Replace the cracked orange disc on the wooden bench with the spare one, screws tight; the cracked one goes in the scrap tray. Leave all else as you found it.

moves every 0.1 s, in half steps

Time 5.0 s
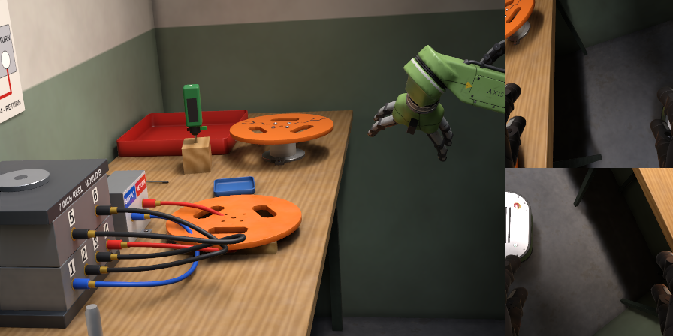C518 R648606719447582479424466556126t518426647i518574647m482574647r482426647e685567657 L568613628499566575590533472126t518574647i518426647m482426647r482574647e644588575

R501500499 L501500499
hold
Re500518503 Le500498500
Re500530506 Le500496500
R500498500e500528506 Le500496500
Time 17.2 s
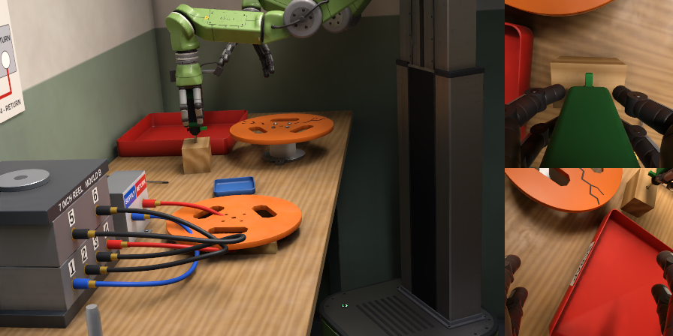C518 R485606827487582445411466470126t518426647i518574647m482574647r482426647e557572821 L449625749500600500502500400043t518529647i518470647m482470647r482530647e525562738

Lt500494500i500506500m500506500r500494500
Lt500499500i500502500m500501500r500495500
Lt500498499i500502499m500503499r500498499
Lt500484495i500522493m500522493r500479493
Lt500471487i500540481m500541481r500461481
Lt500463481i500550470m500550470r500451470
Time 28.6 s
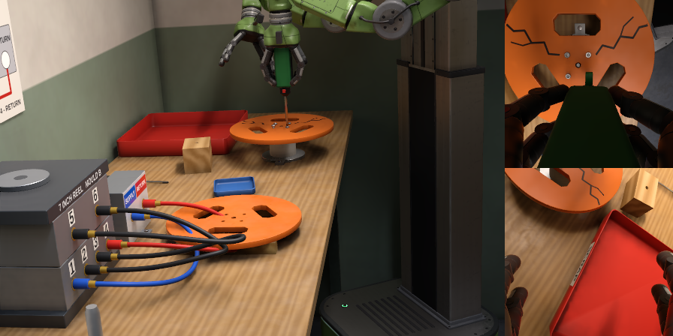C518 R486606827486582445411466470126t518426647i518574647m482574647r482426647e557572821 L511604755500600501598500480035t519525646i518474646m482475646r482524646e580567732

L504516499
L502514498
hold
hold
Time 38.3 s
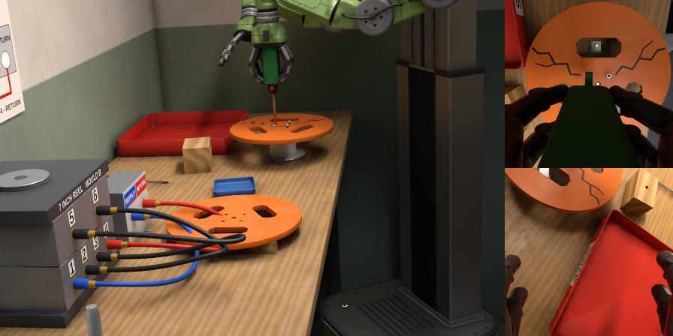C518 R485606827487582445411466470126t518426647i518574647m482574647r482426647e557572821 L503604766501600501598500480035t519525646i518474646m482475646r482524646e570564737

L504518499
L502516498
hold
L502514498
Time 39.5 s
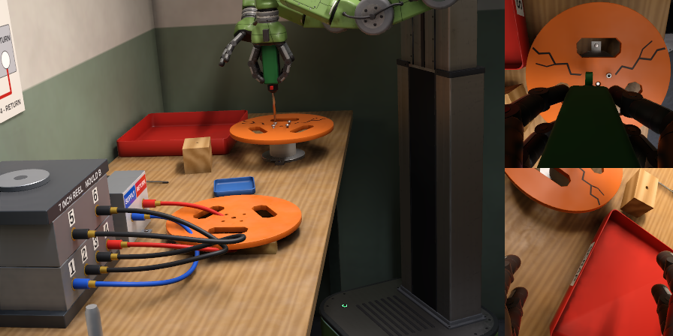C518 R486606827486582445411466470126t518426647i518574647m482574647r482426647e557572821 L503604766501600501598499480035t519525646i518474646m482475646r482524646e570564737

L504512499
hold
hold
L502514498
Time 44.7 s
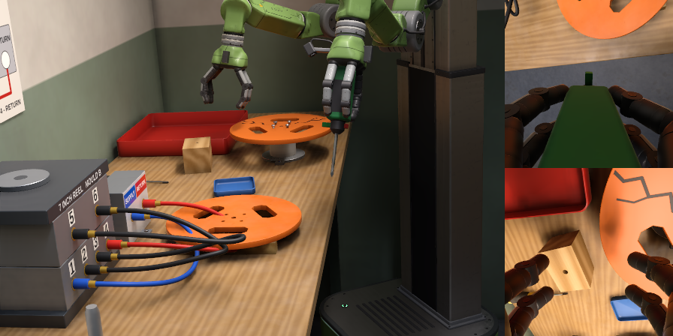C518 R471618762480597485596516477075t518454647i518545646m482545646r482455646e546575814 L534596621480591463529541586035t519525646i518474646m482475646r482524646e579571706

R534518456518442500500
R532520462518442500500
R532522464519446498500
R526518473516458499500
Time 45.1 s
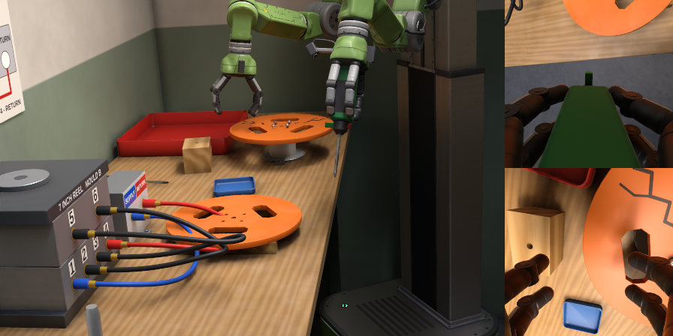C518 R478623753486599492596516521075t518454647i518545646m482545646r482455646e543573809 L534596620480591462527542587035t519525646i518474646m482475646r482524646e579571706

R518512481510472500500
R510506492504486499500
hold
R501498504500500500500
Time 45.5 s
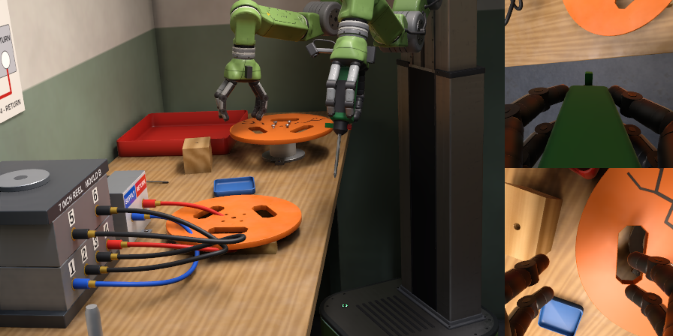C518 R480624750487599495593514535075t518454647i518545646m482545646r482455646e543572807 L534596620480591462527542587035t519525646i518474646m482475646r482524646e579571706

hold
hold
hold
R503500505 L501496504
hold
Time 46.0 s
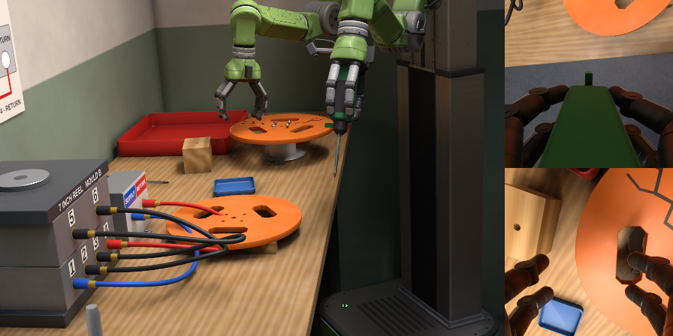C518 R480624751487599495593514535075t518454647i518545646m482545646r482455646e543572807 L534596620480591462527542587035t519525646i518474646m482475646r482524646e579571706

L501494506
R501498504
hold
hold
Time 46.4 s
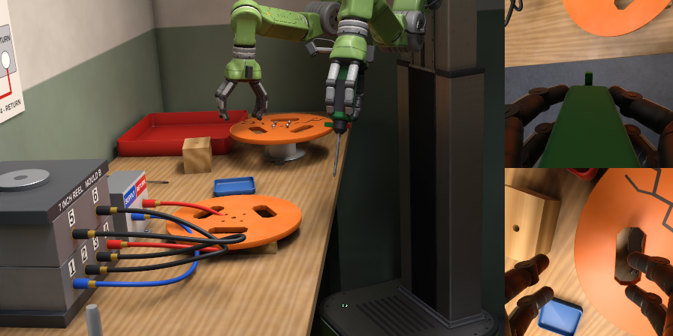C518 R480624751487599495593514535075t518454647i518545646m482545646r482455646e543573808 L534596620480591462527542587035t519525646i518474646m482475646r482524646e579571706

R499518504501500496500t500505500i500495500m500495500r500505500
R499538506502500492500
R498550508502500492500
R499552506t500507499i500489499m500489499r500511499
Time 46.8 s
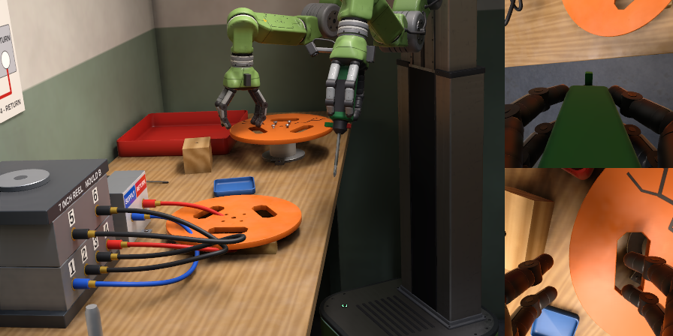C518 R480631752491600497593509535066t518459647i518541646m482541646r482459646e541574807 L534596620480591462527542587035t519525646i518474646m482475646r482524646e579571706

R499548504t500501500i500499500m500499500r500501500
R500538502499502506500t500502500i500498500m500498500r500502500
R502518502496502511500t500501500i500499500m500499500r500501500
R504504503492500517500t500508499i500489499m500489499r500511499
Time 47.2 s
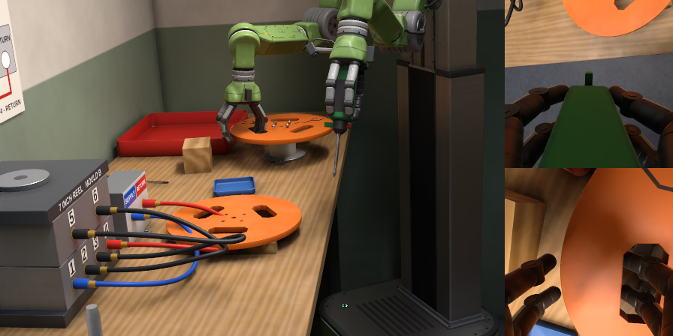C518 R479639752488599496593512534060t518462647i518538646m482538646r482462646e543577808 L534596620480591462528542587035t519525646i518474646m482475646r482524646e579571706

R503496505490500527500t500516497i500476495m500476495r500524495
R503494505487500532500t500501500i500500501m500500501r500500501
R502492502486500536500i500505501m500505501r500494501
R502492502487500534500t500493501i500509501m500509501r500492501
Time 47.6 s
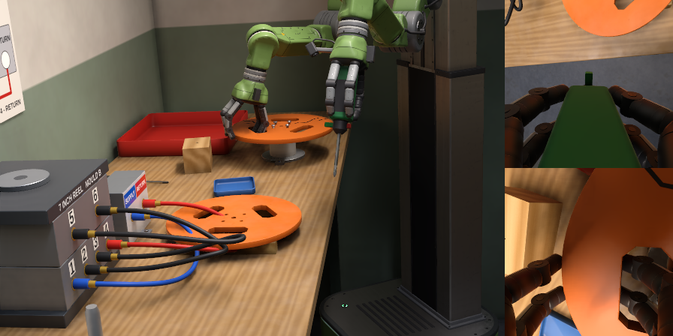C518 R479639752467594488588535532049t518467646i518532647m482532647r482468646e552581816 L534596620480591462527542587035t519525646i518474646m482475646r482524646e579571706

R502494502488500528500t500497500r500496500
R502498502492500519500t500499500i500504500m500504500
R503504505496500511500t500503500i500501500m500501500r500503500
R503506505499500506500t500505500r500505500
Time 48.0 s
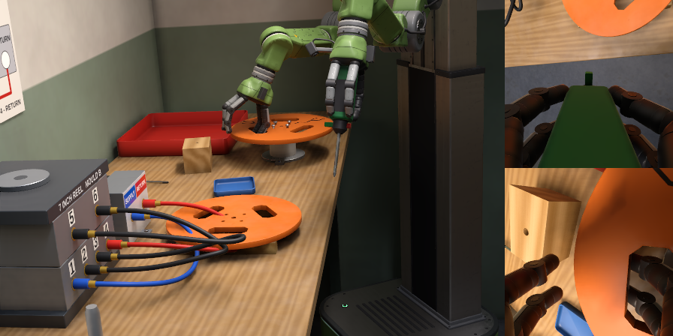C518 R478636751454587482582549530058t518465646i518539647m482539647r482465647e557582821 L534596621480591462527542587035t519525646i518474646m482475646r482524646e579571706

Ri500500499m500500499
Rt500504500r500505500 L502496502
Rt500504500r500505500
Rt500504500r500505500
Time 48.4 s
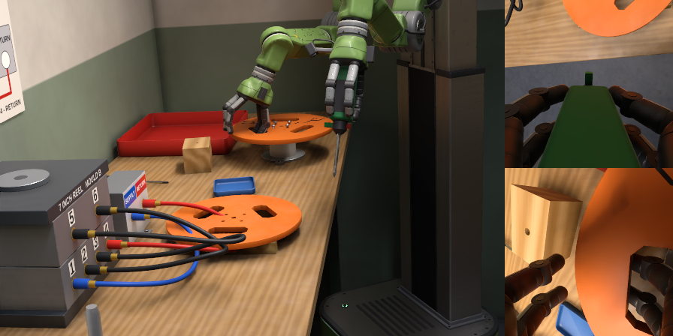C518 R478636751454587483582549530053t518470646i518540647m482540647r482470647e557582821 L534596620480591462528542587035t519525646i518474646m482475646r482524646e579571706

Rt500504500r500505500
Rt500504500r500505500
Rt500504500r500505500
Rt500504500r500505500
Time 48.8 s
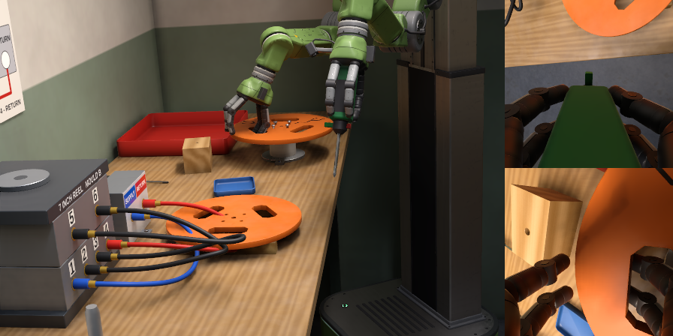C518 R478636751454587483582549530048t518475646i518540647m482540647r482476647e557582821 L534596620480591462527542587035t519525646i518474646m482475646r482524646e579571706

Rt500504500r500505500
Rt500504500r500505500
Rt500504500r500505500
Rt500504500r500505500
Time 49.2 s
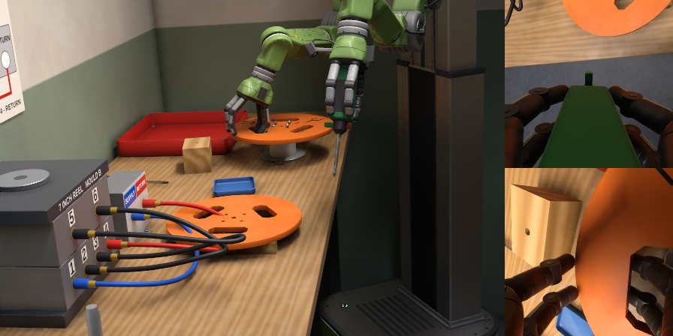C518 R478636751454587483582549530043t518481646i518540647m482540647r482482647e557582821 L534596620480591462527542587035t519525646i518474646m482475646r482524646e579571706

Rt500504500r500505500
Rt500504500r500501500
Rt500504501
Rt500505498i500489499m500489499r500511496
Rt500518491i500468492m500468492r500530485
Rt500530482i500451481m500450481r500543471
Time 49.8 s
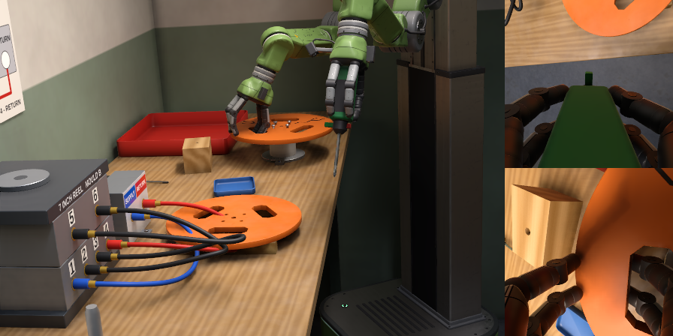C518 R478636751453587482581550530034t518488645i518538647m482538647r482486646e557582821 L534596620480591462527542587035t519525646i518474646m482475646r482524646e579571706

Rt500529481i500448476m500447476r500546466
R505506505t500529481i500450478m500450478
Ri500452479m500452479
Ri500453479
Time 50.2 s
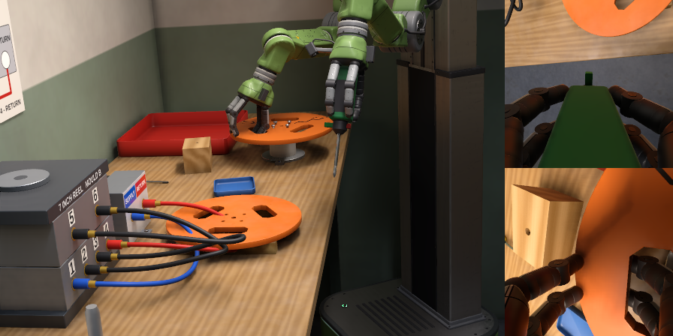C518 R478637751452586482581551529029t519488644i518533645m482534646r482486646e557583822 L534596620480591462528542587035t519525646i518474646m482475646r482524646e579571706

hold
R505502505
R505492505503500495500
R505482505504500493500
R505470505504500491500
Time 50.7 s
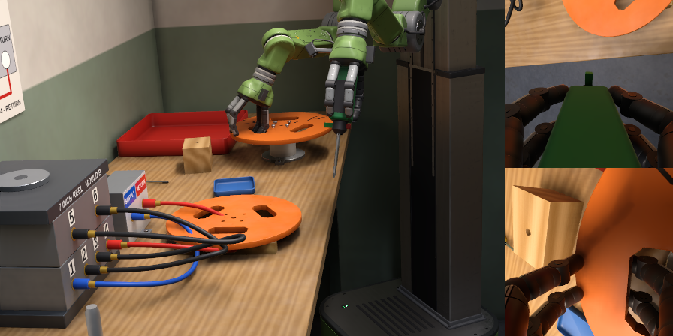C518 R478636751452586482581551529028t519489644i518533645m482534646r482486646e558582822 L534596620481591463528542587035t519525646i518474646m482475646r482524646e579571706

R505464503
R504472503
hold
R502488502
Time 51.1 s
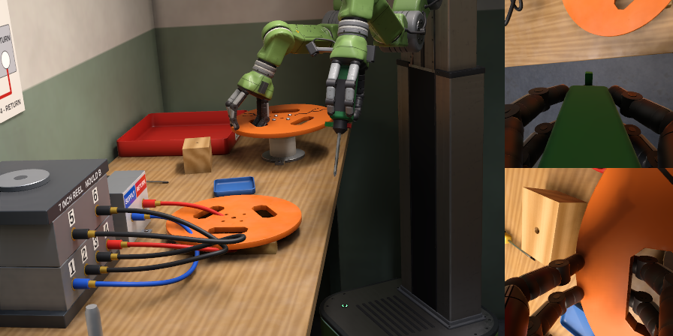C518 R478632751453586483581551530027t519489644i518532645m482534646r482487646e557582822 L535596621480591462527542587035t519525646i518474646m482475646r482524646e579571706

R502488502504500491500
R502492502504500489500i500455480r500545466
R502496502504500489500
hold
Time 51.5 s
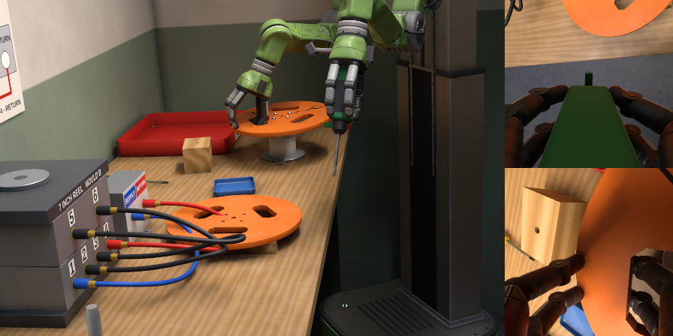C518 R478632751455588483582548530027t519489644i518532645m482534645r482487646e556581821 L534596620480591462528542587035t519525646i518474646m482475646r482524646e579571706

hold
R505478507497502495500
R504464511494506501500
R499468526496522501500
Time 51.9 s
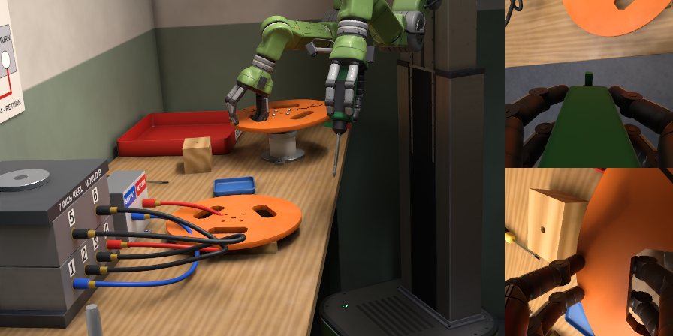C518 R478628752452586481581551527026t519490644i518532645m482534645r482488646e558581823 L534596620480591462528542587035t519525646i518474646m482475646r482524646e579571706

R497484542501538496500
R496494548501544494500
R494496548503546495500
R494498550504546493500t500527483i500456482r500544466
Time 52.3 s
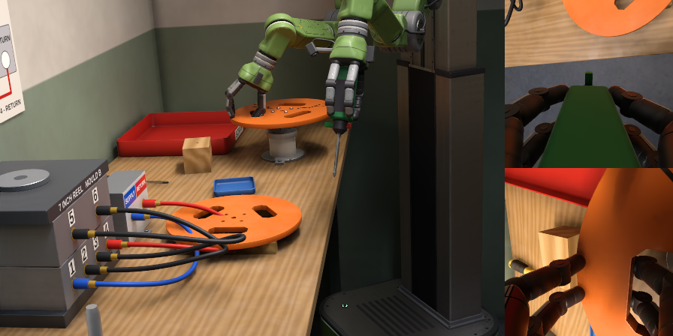C518 R477627761447585496585553501025t519490643i518531645m482533645r482488645e559581824 L534596620480591462527542587035t519525646i518474646m482475646r482524646e579571706

R494496550504546493500
R494496550504546493500
R494496548502546492500
R494496548500548492500
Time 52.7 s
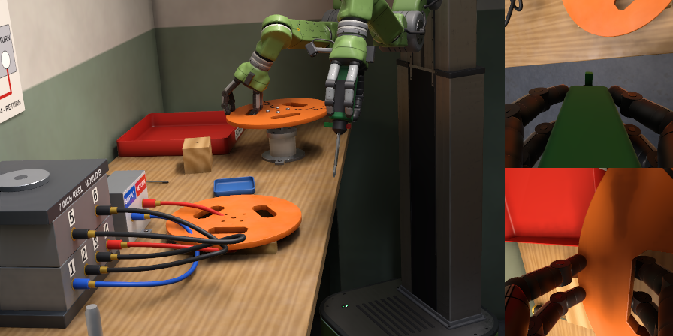C518 R475627772448584515580554474024t519491643i518531645m482532645r482489645e557581821 L534596620480591462528542587035t519525646i518474646m482475646r482524646e579571706

R492496549499546494500
R492494549499546494500
R492496549499546494500
R492496547499546494500
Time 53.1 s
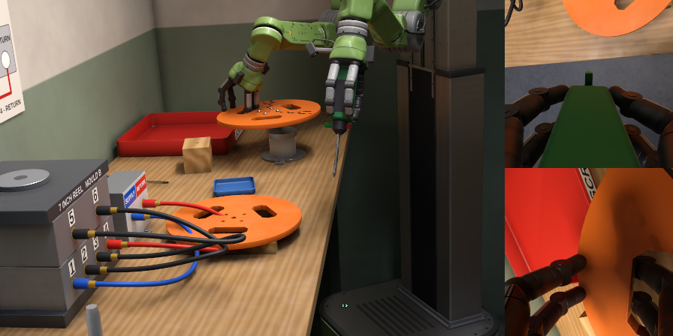C518 R473627783456584532566555449023t519491643i518531645m482532645r482489645e554580818 L534596620480591462528542587035t519525646i518474646m482475646r482524646e579571706

R492496549499546494500
R492494547497546493500
R492496549495546493500e482492490
R490496549495546495500e479492492
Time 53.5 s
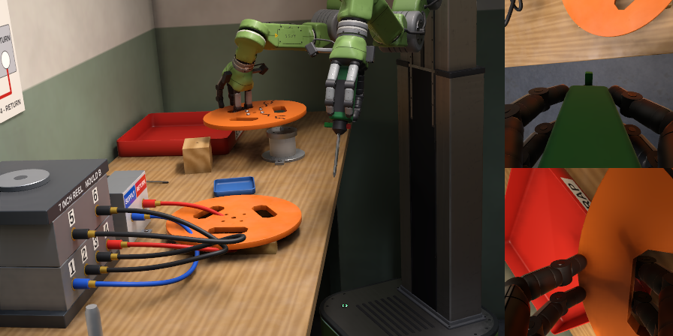C518 R471628793470583546546555430023t519491643i518531645m482532645r482489645e549579814 L534596620480591462528542587035t519525646i518474646m482475646r482524646e579571706

R490496549497546495500e477492493
R492494547497546495500e477490493
R490494549495544497500e476490497
R490496549495546497500e474488499
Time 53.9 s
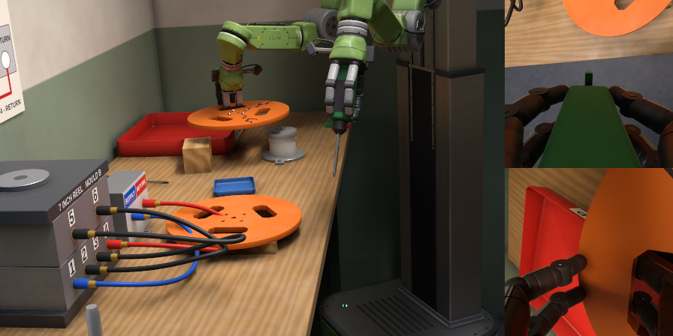C518 R469628804487582555520557420023t519491643i518531645m482532645r482489645e542578812 L534596620480591462528542587035t519525646i518474646m482475646r482524646e579571706

R490496549495546497500e471488500
R490494549494546499500e471488502
R488494549494544499500e470488506
R488494549494544499500e470488508
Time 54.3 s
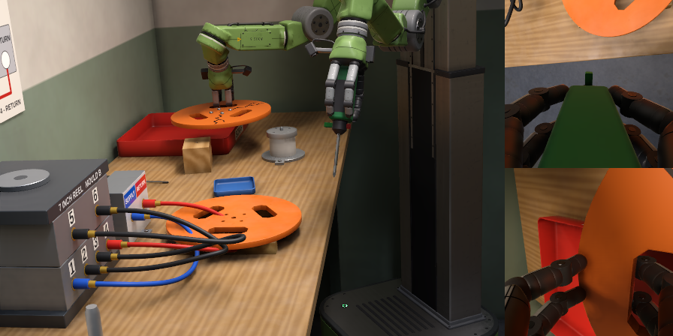C518 R467628815506581558492558419023t519491643i518530645m482532645r482489645e534575811 L534596620480591462528542587035t519525646i518474646m482475646r482524646e580571707

R489494551494546501500e469488512
R489494551494546501500e470488516
R487492550493546503500e468486518
R488494549495544503500e469486520
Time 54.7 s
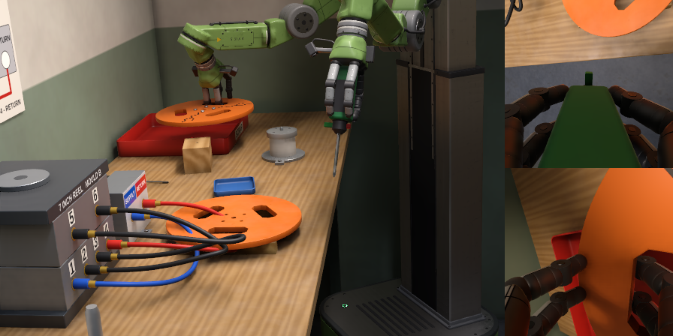C518 R465628826525581553465559427023t519491643i518530645m482532645r482489645e524573812 L534596620480591462528542587035t519525646i518474646m482475646r482524646e579571707

R490494549495544503500e468482524
R489494551495544503500
R489494551495544505500
R490504547494542507500t499525484m500455481r500543465
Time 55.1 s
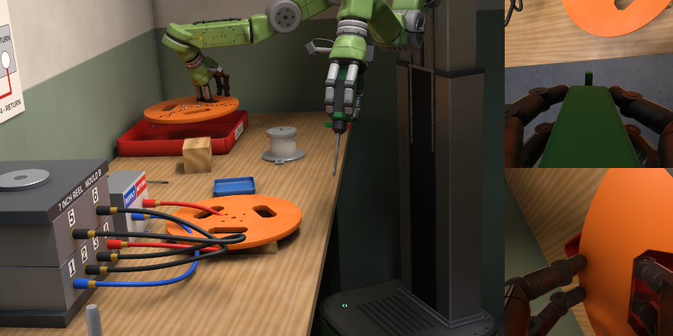C518 R464629836542580544443560444023t519491643i518530645m482532644r482489645e514569817 L534596621480591462528542587035t519525646i518474646m482475646r482524646e580571707

R491516541494536507500
R495526525494522507500
R498530508
R502520498
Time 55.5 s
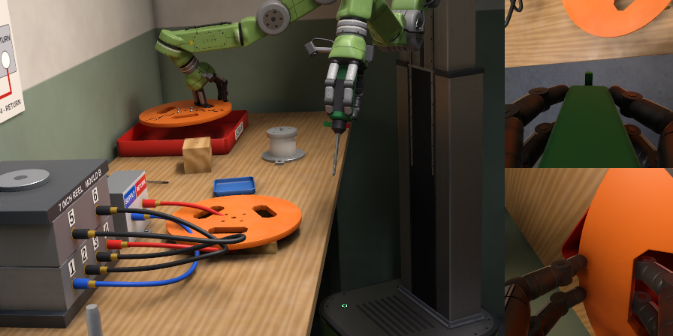C518 R462635842550579535434561456023t519492643i518530645m482532644r482489645e508571821 L534596621480591462528542586035t519525646i518474646m482475646r482524646e580571707

Re524494503
Re524488503
R500492498493498513500
R500494500491500514500
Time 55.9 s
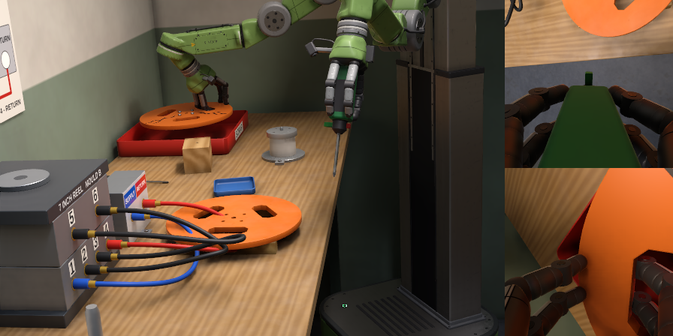C518 R463636842548580535433559455023t518492643i518530645m482532644r482489645e509572821 L534596621480591462528542587035t519525646i518474646m482475646r482524646e580571707

R500494500491500514500
Re508482502
Re502480500
Re498478502
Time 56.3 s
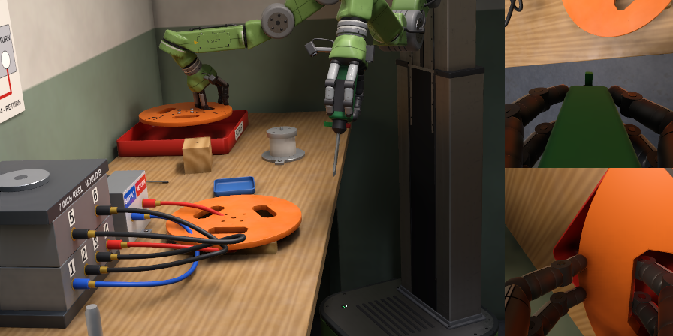C518 R462637842545583534431556454023t518492643i518530645m482532644r482489645e511573821 L534596621481591462528542587035t519525646i518474646m482475646r482524646e580571707

R500492500494500509500
R502502498
R502518498
R502534498495500505500
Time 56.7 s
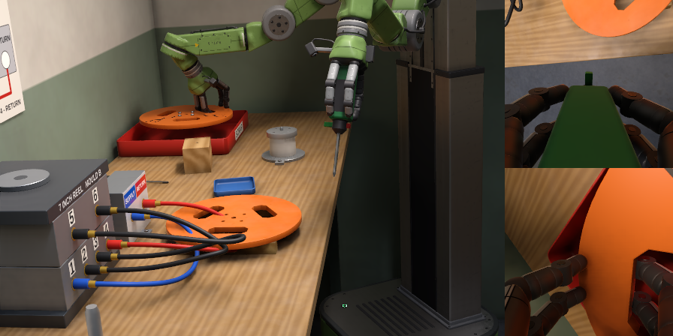C518 R463640841545583533431556453023t518492643i518530645m482532644r482489645e511575821 L534596621480591462528542587035t519525646i518474646m482475646r482524646e580571707

R500544498
R500542498497500505500
R498528498499500504500
R498514500500500502500
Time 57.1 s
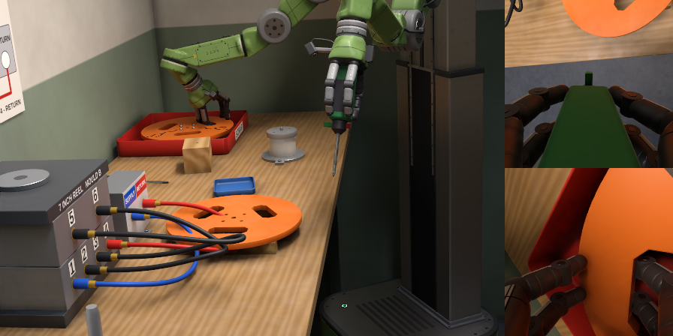C518 R462649841547581535433559455023t518492643i518530644m482532644r482489645e508576821 L534596621481591462528542587035t519525646i518474646m482475646r482524646e580571707

R498508498500500500500
R498506498500500498500t500513493i500477494m500475494r500525485
R496498499494500507500t500499500i500499501m500499501r500501500
R496492499487502516500i500500501m500500501r500499500
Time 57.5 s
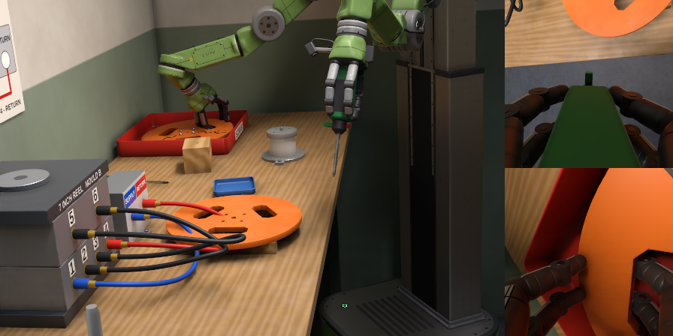C518 R462650841549580536434561456027t519490643i518533646m482535646r482488645e504574820 L534596621481591462528542587035t519525646i518474646m482475646r482524646e580571707

R500490500484502519500t500498500i500499500m500499500r500499500
R498490498487502516500t500498500i500498499m500499499r500498500
R498492498492500511500t500497501i500497499m500498499r500497501
R498496500492500511500t500482503i500503499m500503499r500484502
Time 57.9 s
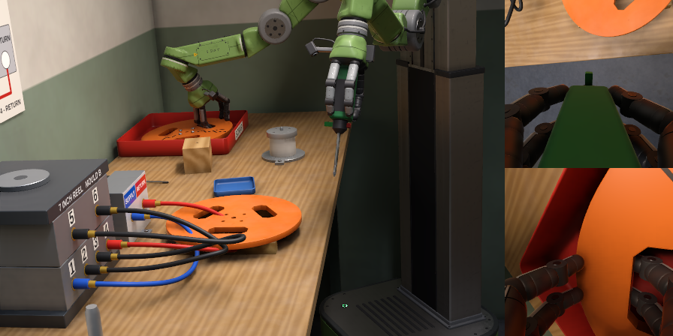C518 R462649841545584531430554453034t519489642i518539647m482540647r482486644e508577821 L534596621480591462527542587035t519525646i518474646m482475646r482524646e580571707

R500498500491500514500t500471503i500508499m500509499r500472502
R502500500488500520500t500464502i500514499m500515499r500465501
R504504501483500525500t500481501i500515499m500516499r500479500
R504508501480500527500t500496500i500514499m500515499r500494500
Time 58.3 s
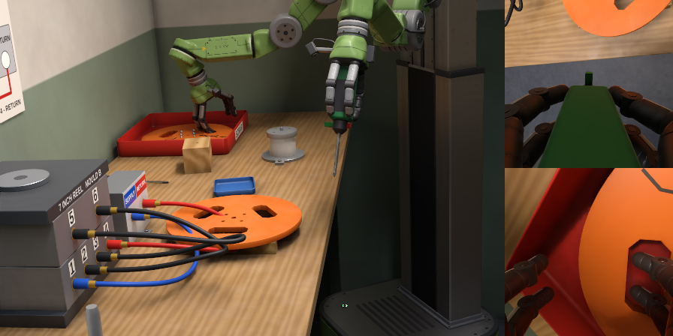C518 R461650840531593522423538448080t519454646i518551646m482552646r482455646e516581823 L534596621480591462527542587035t519525646i518474646m482475646r482524646e580571707

R504512501480500527500t500504501i500510500m500511500r500503501
R502512500480500527500t500504501i500506500m500507500r500504501
R502510502483500525500i500502500
R502498500486500519500t500501500i500498500m500501500
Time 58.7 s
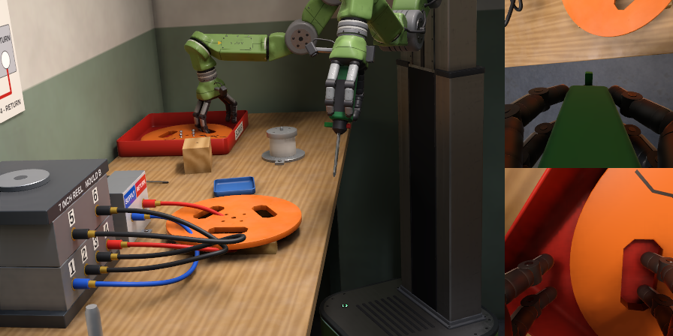C518 R460652840513599509418516445083t519459647i518558646m482558646r482458647e528586825 L534596621480591462528542587035t519525646i518474646m482475646r482524646e579571707

R502480500494500511500i500495501m500500501r500501500
R502476500497500504500i500493501m500497501
R502486500i500492501m500493501
Ri500493500m500492500
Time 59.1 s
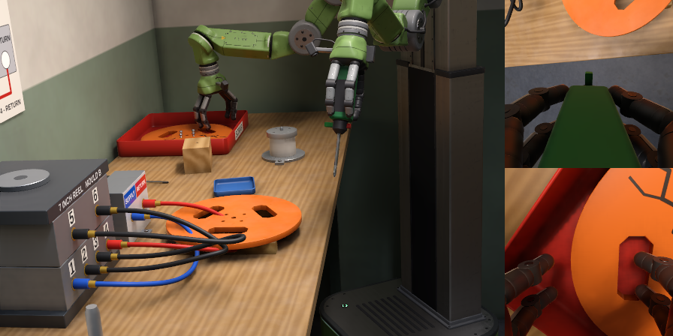C518 R460648839510599507418512445075t519459647i518550647m482555647r482459647e530587825 L534596620480591462527542587035t519525646i518474646m482475646r482524646e579571707

Ri500494500m500492500
Ri500495500m500494500
Ri500495500m500495500
R502498502i500495500m500495500
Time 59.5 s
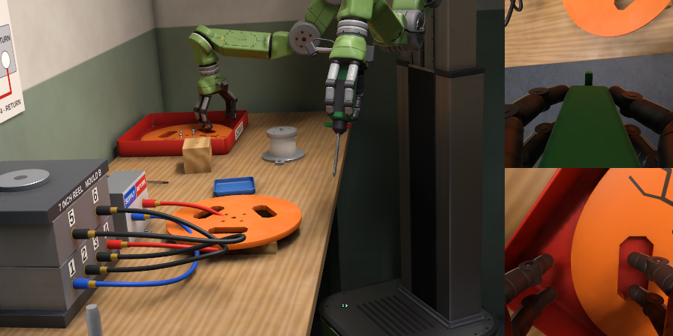C518 R460648839510599507418512445069t519459647i518544647m482547647r482459647e530587825 L534596621480591462528542587035t519525646i518474646m482475646r482524646e579571707

R502484502i500496500m500495500
R500464500t500497500i500501500m500498500r500497500
R506440489499498504500t500495500i500503500m500501500r500496500
R514422474500498510500m500501500r500496500
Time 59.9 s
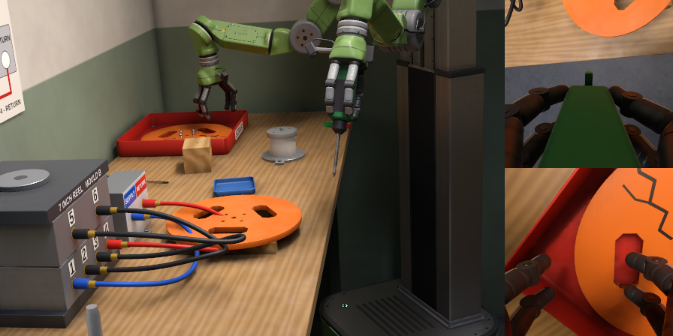C518 R461639838508599507418510444072t519456647i518544647m482545647r482456647e531586824 L534596621481591462528542587035t519525646i518474646m482475646r482524646e579571707

R529426451496498518500m500501500
R541440429495496522500
R548458418494496519500i500501500
R549468412492496517500
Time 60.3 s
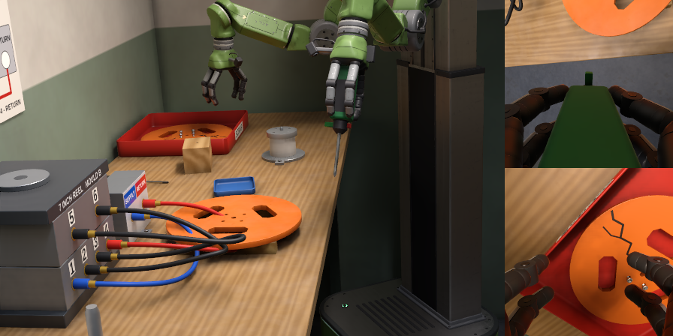C518 R468627823493600504419496442075t519454647i518545647m482545647r482455647e545587821 L534596620480591462527542587035t519525646i518474646m482475646r482524646e579571707

R549480410491496512500
R550490408491496506500
R548498408491496502500
R548500408492496500500
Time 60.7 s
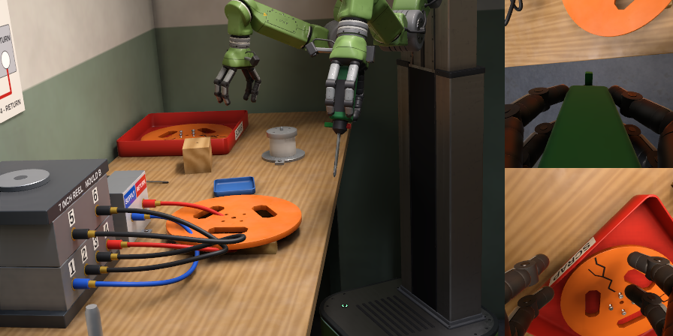C518 R477625805487599499420489440075t519454647i518545647m482545647r482455647e556589821 L534596620480591462527542587035t519525646i518474646m482475646r482524646e579571706

R550502406495496497500
R550502406495496495500
R550500406496496491500
R548500408498496489500
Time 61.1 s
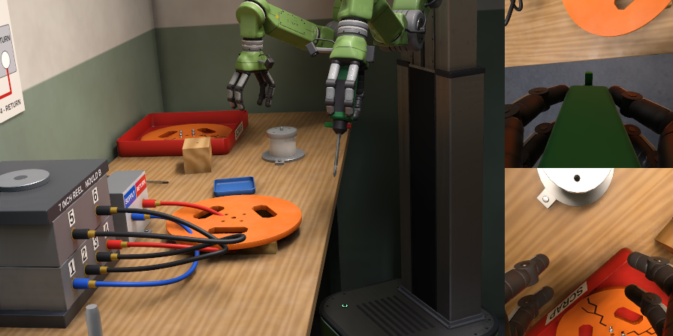C518 R488625783491600497422491438075t519454647i518545647m482545647r482455647e557589821 L534596620480591462527542587035t519525646i518474646m482475646r482524646e579571706

R548506406502496488500
R548514406505496487500
R546518407508496483500
R545522411512496480500
